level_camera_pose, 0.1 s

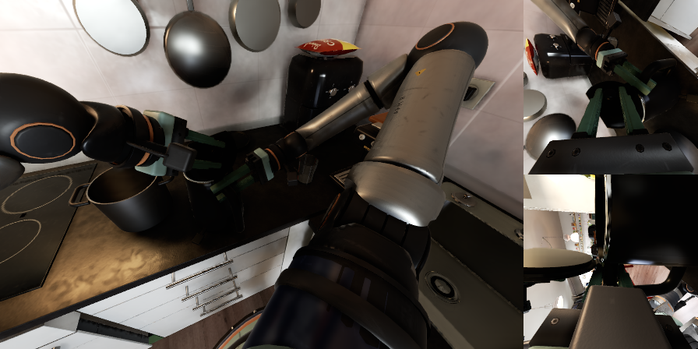R -99 305 273, -82 23 -52, 23 97 7, 24. L -90 205 285, 41 62 67, -20 78 -60, 30. Camera 480, 0 67 74, 100 0 0
R475576318418523448523597507024 L477551321541562567480578440030

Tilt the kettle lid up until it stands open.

R475576318418524448524597507000 L477551321541563566479577440037
